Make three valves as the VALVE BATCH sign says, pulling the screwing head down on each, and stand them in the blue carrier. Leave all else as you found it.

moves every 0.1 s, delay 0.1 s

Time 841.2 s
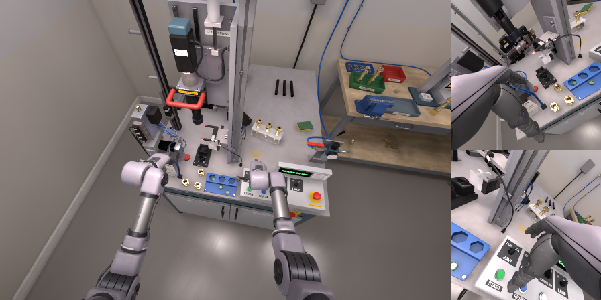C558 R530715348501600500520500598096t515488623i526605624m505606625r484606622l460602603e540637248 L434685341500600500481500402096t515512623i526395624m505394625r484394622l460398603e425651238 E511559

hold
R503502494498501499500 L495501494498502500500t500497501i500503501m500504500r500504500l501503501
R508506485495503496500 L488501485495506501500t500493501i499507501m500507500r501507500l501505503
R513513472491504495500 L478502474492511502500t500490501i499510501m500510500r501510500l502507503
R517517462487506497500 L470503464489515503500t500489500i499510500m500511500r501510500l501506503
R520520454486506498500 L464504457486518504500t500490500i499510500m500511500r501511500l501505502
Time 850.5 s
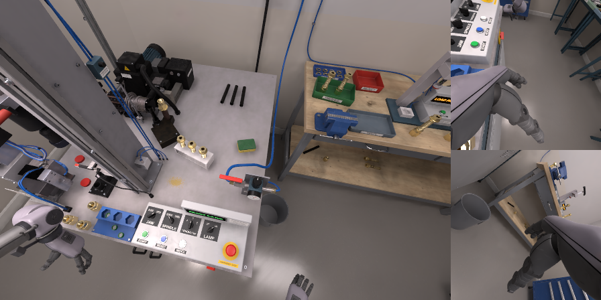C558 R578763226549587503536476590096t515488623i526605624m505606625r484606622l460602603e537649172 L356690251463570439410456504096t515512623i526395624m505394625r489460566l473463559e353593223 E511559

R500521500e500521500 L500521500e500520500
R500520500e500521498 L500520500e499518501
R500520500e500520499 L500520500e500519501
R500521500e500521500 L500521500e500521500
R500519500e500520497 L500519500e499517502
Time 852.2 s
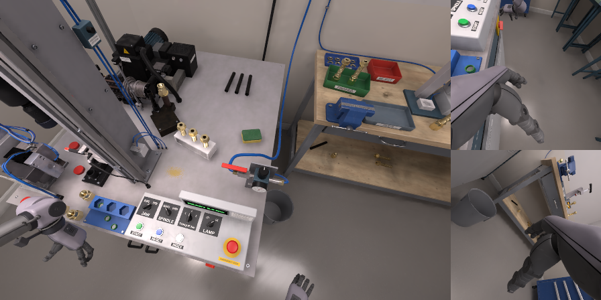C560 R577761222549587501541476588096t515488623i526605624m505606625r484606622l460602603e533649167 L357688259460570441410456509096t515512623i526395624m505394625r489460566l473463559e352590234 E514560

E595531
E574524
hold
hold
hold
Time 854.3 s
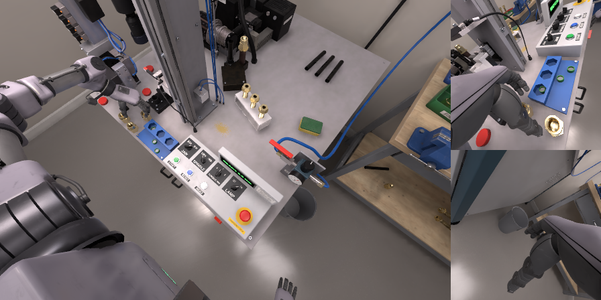C568 R558759178521597485542505591096t515488623i526605624m505606625r484606622l460602603e501642145 L400675370499599487401497486067t515500625i524418626m505418625r489460565l473463559e370585308 E540568

R497501486478508522500 L504513514511496500500t500500499r500500501l500500501
R497503481476508522500 L502517506t500493499
R496503471476508520500 L502511501t500490500
R493503461476510516500 L501504500501500500500t500489500
R491504455481510508500 Lt501487500i500507499m500506499r500500499l500500499
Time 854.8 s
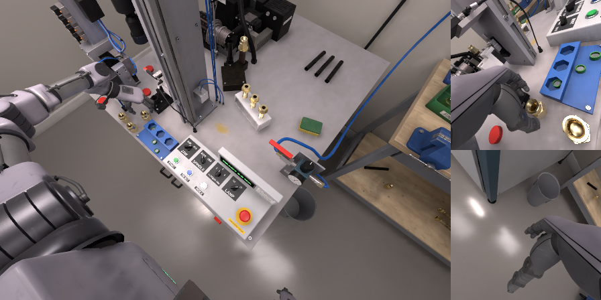C568 R555760165480582447543556571096t515488623i526606624m505606625r484606622l460602603e509645147 L402680376500600499402500480060t515494624i524419626m505419625r489460566l473462560e370590306 E540568

R492505455487509501500 Lt500500499i500499500m500499500r500500499
R493505460492506497500 Lt500501500i500498500m500498500r500500499
R495503471496504496500 Lt499501500i500497500m500497500r500500501
R497502485 L500500500t500499500i500499500m500499500r500500501l500500501
R499501495499501499500
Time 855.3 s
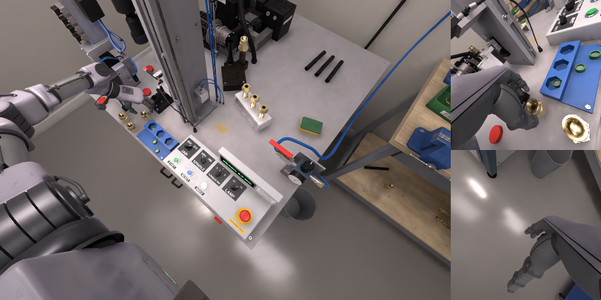C568 R551761145472572436551568554096t515488623i526606624m505606625r484606622l460602603e511644145 L402680376500600500402500480054t515488624i524419625m505419625r489460566l473462559e370590306 E540568

hold
hold
L499508499500502500500t500498500i500502500m500502500
L498516498500503501500t500495500i500505500m500505500
L500515497t500495500
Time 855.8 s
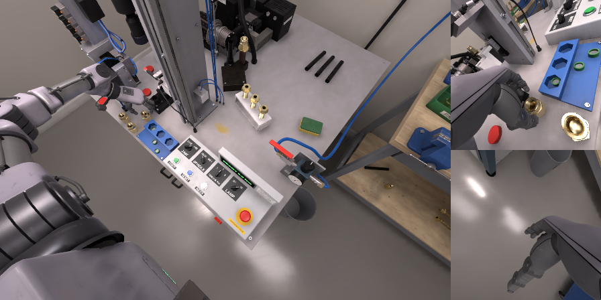C568 R550761144471571436551568553096t515488623i526606624m505606625r484606622l460602603e511644144 L402682376500600500402500482053t515487624i524420625m505420625r489460566l473462560e371592305 E540568

L500509499t500495500i500505500m500505500
Lt500496500i500505500m500505500
Lt500496500i499505500m500505500
Lt500496500i499505500m500505500
Li499506500m500505500
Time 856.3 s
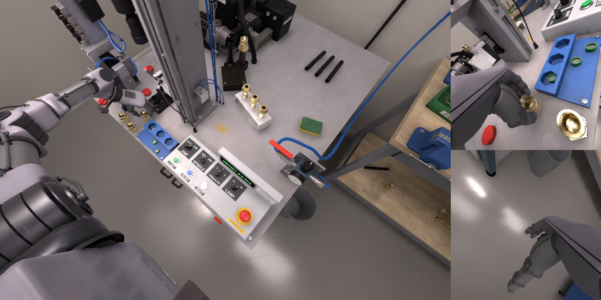C568 R551761144472571436551568553096t515488623i526606624m505606625r484606622l460602603e511644145 L402686375499600500401499483037t515480624i523428626m505428625r489460566l473462560e372598304 E540568

Lt500496500i499506500m500505500
Lt500496500i499506500m500505500
Lt500496500i500500499m500505500
Lt500494499i500505499m500503499r500500499l500500499
Lt502479494i499512496m500509496r500500497l500500498
Lt502472491i499516496m500512494l500500497
Li499514496m500513494r500500497
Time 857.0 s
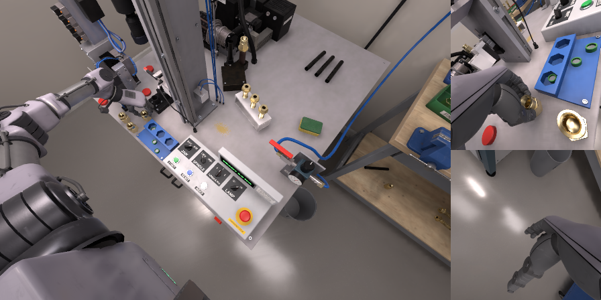C568 R551761144472571436551568553096t515488623i526606624m505606625r484606622l460602603e511644145 L402686375499600500401500483027t515476624i522434625m505434625r489460565l473462559e372598304 E540568

Li499514496m500514495r500500497l500500498
Ll500500498
L500500500t503473491r500500497l500500498
L500499500r500500497l500500498
L500498499
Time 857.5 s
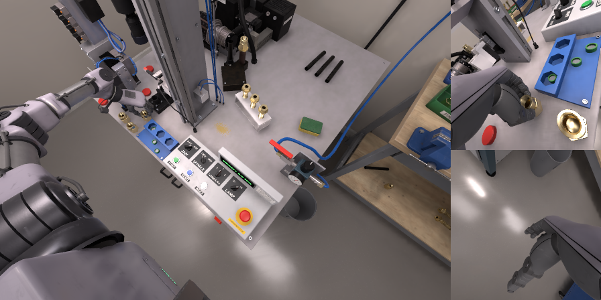C568 R551761144472571436551568553096t515488623i526606624m505606625r484606622l460602603e511644145 L402685375500600500401500483025t515475624i522435625m505434625r489460561l473462555e372597304 E540568

L500496500m500514494r500499497l500499498
L499490500t503472490i499515495m500515493l500499498
L500484501500499500500t504468488i499517494m500517492l500499498
L501482504498498502500t504465485i498519493m500518491r500499499l500499498
R500500500 L504482507494496505500t505463485i498520493m500519491
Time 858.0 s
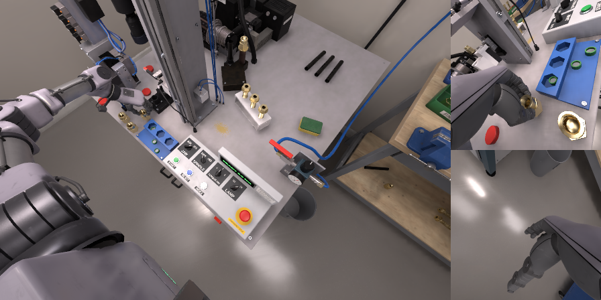C568 R551761144472571436551568553096t515488623i526606624m505606625r484606622l460602603e511644145 L402682375499600500402500482025t515474624i522435625m505434625r488459557l473461553e370592305 E540568

L507481512490492508500r500498499l500499499
L509479517486486510500
L512478525484478510500
L515479530486475509500
L520481533493477505500
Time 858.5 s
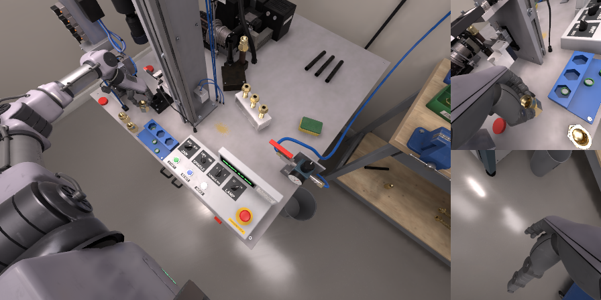C568 R551761144472571436551568553096t515488623i526606624m505606625r484606622l460602603e511644144 L405671382488597479409481464025t515474624i522435625m505434625r488457556l472460551e377598309 E540568

L521484534501483500500
L519488531510492492500
L518492527517499486500
L515496521521501485500
L515498518523501486500
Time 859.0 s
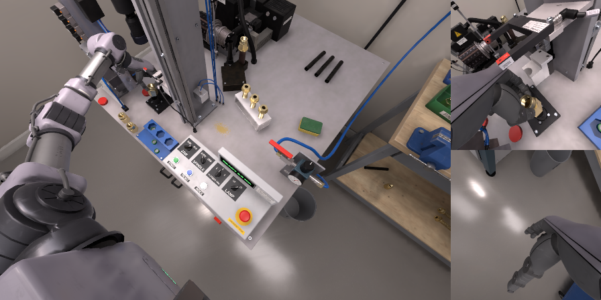C568 R551761144472571436551568553096t515488623i526606624m505606625r484606622l460602603e511644144 L416664398501598482419490442025t515474624i522435625m505434625r488457556l472460551e388605315 E540568

L513500513521501491500
L510503507517501496500
L507509503511501499500
L503512501
L501508501502500501500
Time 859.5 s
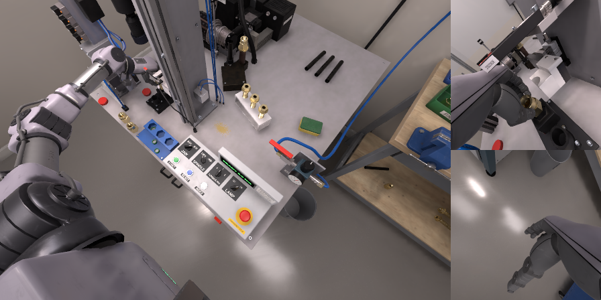C568 R551761144472571436551568553096t515488623i526606624m505606625r484606622l460602603e511644145 L423665405514598513419519445025t515474624i522435625m505434625r488457556l472460551e381604310 E540568

L500503501
hold
hold
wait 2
L500498501
hold
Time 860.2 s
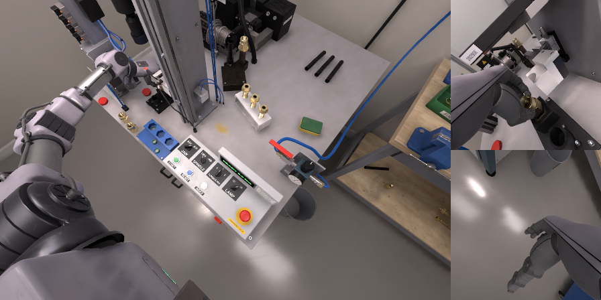C568 R551761144472571436551568553096t515488623i526606624m505606625r484606622l460602603e511644145 L423668406513598515418520446025t515474624i522435625m505434625r488457556l472460551e382606310 E540568

hold
L499499500
hold
hold
L500500501500501499500
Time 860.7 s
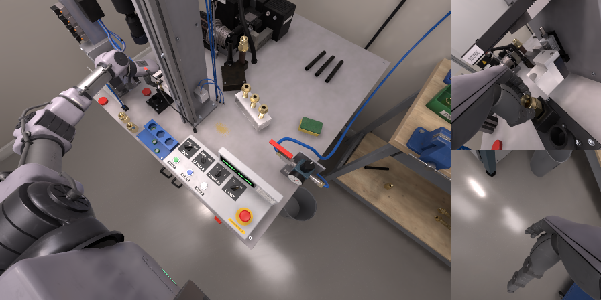C568 R551761144472571436551568553096t515488623i526606624m505606625r484606622l460602603e511644145 L423668406513598515418520446025t515474624i522435625m505434625r488457556l472460551e382605310 E540568

L500503501
L501505501501500499500
L500504500501500499500
L498501498
L496500497
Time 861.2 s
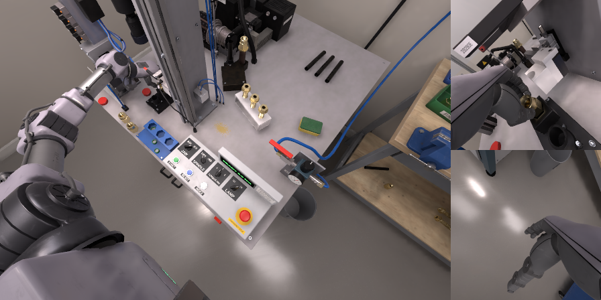C568 R551761144472571436551568553096t515488623i526606624m505606625r484606622l460602603e511644144 L423669406515598516418522446025t515474624i522435625m505434625r488457556l472460551e383607310 E540568

L496500496
L498499498498500502500
L500499500495500504500
L501500503493500506500m500520490
L502500504492500508500
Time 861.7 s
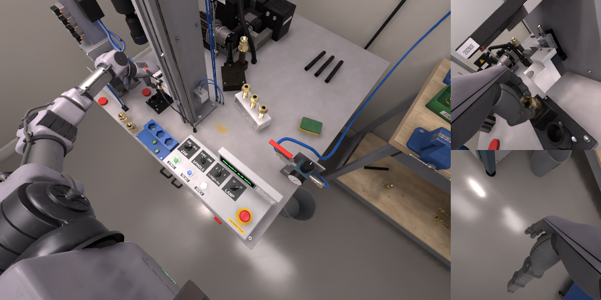C568 R551761144472571436551568553096t515488623i526606624m505606625r484606622l460602603e511644144 L422669405512599512418516446025t515474624i522435626m505434625r488457556l472460551e383606310 E540568

L502501504492499508500
L503502505492499507500
L503503504494500506500
L502503503
L501504501
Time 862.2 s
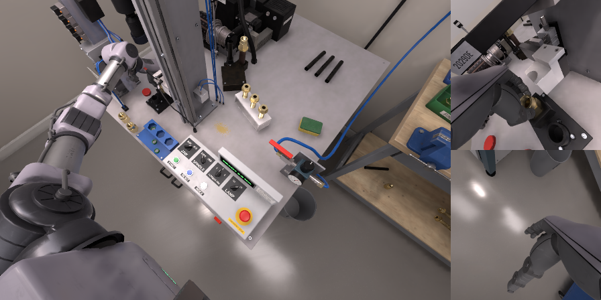C568 R551761144472571436551568553096t515488623i526606624m505606625r484606622l460602603e511644144 L423671407500600499417500445025t515474624i522435626m505434625r488457556l472460551e395611316 E540568

L500504500501500500500
L499504501
L499504501501500499500
L500503500
hold
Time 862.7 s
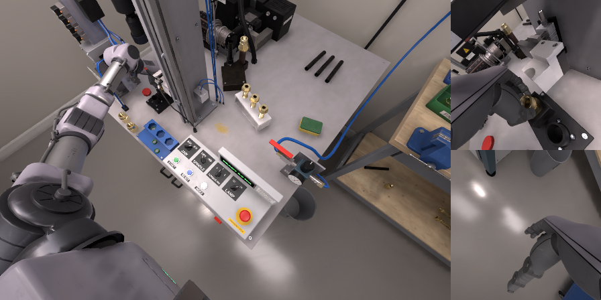C568 R551761144472571436551568553096t515488623i526606624m505606625r484606622l460602603e511644145 L423673407501600500417501445025t515474624i522435625m505434625r488457556l472460551e397612316 E540568

L500503500
hold
Lt504467488i499517494m500518492
L500502500500500500500t502484496i499508498m500508497
L500500500t499500500i500499500m500500501
L500499500t500501500m500499500
Li500499500
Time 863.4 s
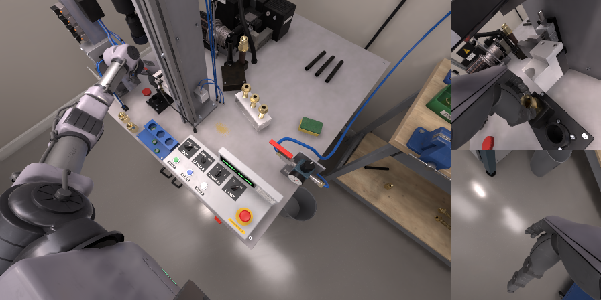C568 R551761144472571436551568553096t515488623i526606624m505606625r484606622l460602603e511644145 L423673407501600500417501445027t516476624i522435626m505434626r488457556l472460551e397612316 E540568

Li500499500m500499499
Lt500501500i500498500m500498500
L500493500t500504500i501494500m500494500r500501502l500501501
L500483500t500507500i501490500m500492500r500501505l500501504
L497480500499500499500t500505500i501493500m500494500r500501505l501502505
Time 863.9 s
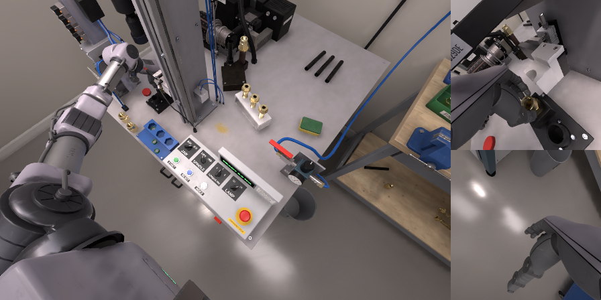C568 R551761144472571436551568553096t515488623i526606624m505606625r484606622l460602603e511644144 L424671407501600500417501445035t516479625i523429626m505429625r488457557l472461552e396612316 E540568

L495483499496499496500t500502500r500501505l500502505
L490487493490498496500r500501505l500501504
L483491485484497499500i500501500r500501504l500500503
L478499475482497504500t500499500r500501503
L476508465482498508500r500501502l500500501
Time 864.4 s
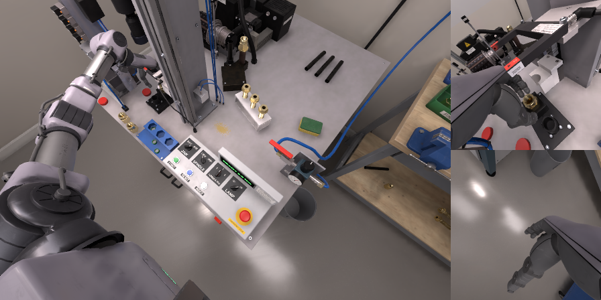C568 R551761144472571436551568553096t515488623i526606624m505606625r484606622l460602603e511644144 L418663402504599484419494442043t516483625i523424626m505424625r489459565l473463558e392606317 E540568

L478514459485497510500l500500501
L484517460489495510500
L492515464491491511500
L498513467491485514500
L502510471492481516500
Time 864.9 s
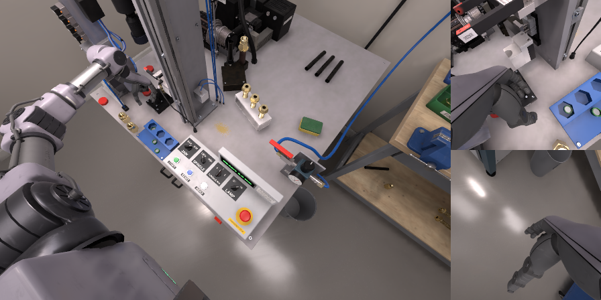C568 R551761144471571436551568553096t515488623i526606624m505606625r484606622l460602603e511644144 L409670381489591461430465438042t516482625i523425626m505424625r489460566l473462560e379601309 E540568

L504509474494479517500
L504508476497477517500
L505507477500475516500
L505506478502474516500
L505506478505473515500
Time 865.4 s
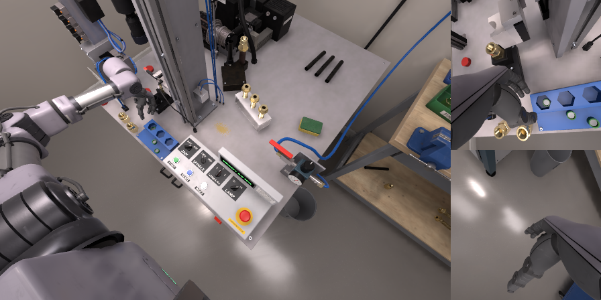C568 R551761144472571436551568553096t515488623i526606624m505606625r484606622l460602603e511644145 L410674367481584449476446420042t516482625i523425626m505424625r489460566l473462560e372599304 E540568

L505505477508471514500
L505504476511470513500
L504504477514470511500
L504503477517470509500
L503503477519471506500
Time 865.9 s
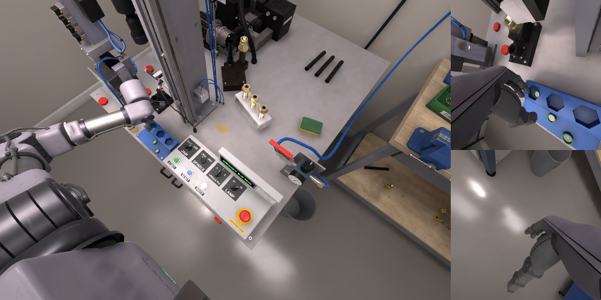C568 R551761144472571436551568553096t515488623i526606624m505606625r484606622l460602603e511644144 L413677355488590458534464413042t516482625i523425626m505424625r489460566l473462560e371607295 E540568

L503503477520471503500
L502504478519472501500
L502505481518475500500
L501507484515479500500
L501509486512482499500
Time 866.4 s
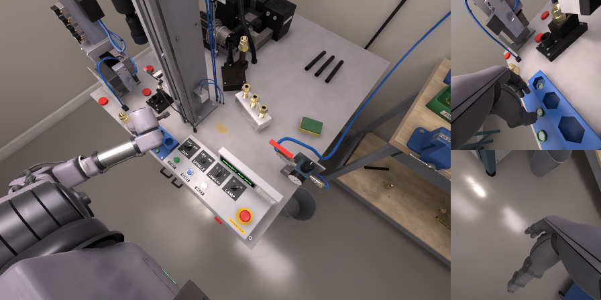C568 R551761144472571436551568553096t515488623i526606624m505606625r484606622l460602603e511644144 L415679345498599489575494434042t516482625i523425626m505424625r489460566l473462560e374623277 E540568

L501512491508488499500
L500516495505493500500
L500514498
hold
L500501500500500500500
